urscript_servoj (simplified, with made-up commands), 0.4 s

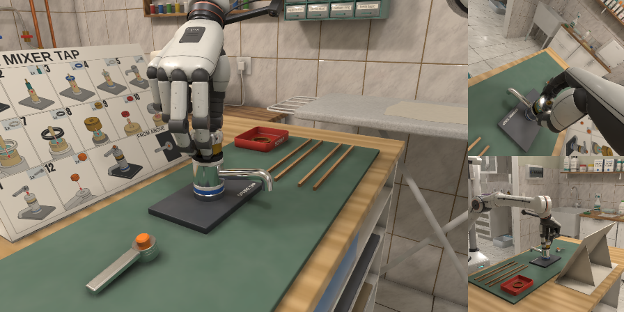R joints -22 41 50 -1 114 -133, 603 358 122, -2 -1 -100, -47 89 0, 41, tips 20 34 176, 34 96 178, 9 96 177, -14 57 91, -30 57 81. Torso joints 367. Camera 181 697 296, 68 -65 -35, -69 -72 -2
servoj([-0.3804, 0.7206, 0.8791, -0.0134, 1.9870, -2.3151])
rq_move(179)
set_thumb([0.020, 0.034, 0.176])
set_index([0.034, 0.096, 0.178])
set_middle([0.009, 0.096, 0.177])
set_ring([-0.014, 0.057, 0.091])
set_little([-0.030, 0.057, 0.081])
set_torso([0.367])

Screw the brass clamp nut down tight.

servoj([-0.3841, 0.4285, 1.3300, 0.2515, 1.3411, -1.6652])
rq_move(207)
set_thumb([0.025, 0.068, 0.166])
set_index([0.032, 0.078, 0.173])
set_middle([0.008, 0.080, 0.172])
set_ring([-0.014, 0.058, 0.085])
set_little([-0.030, 0.058, 0.076])
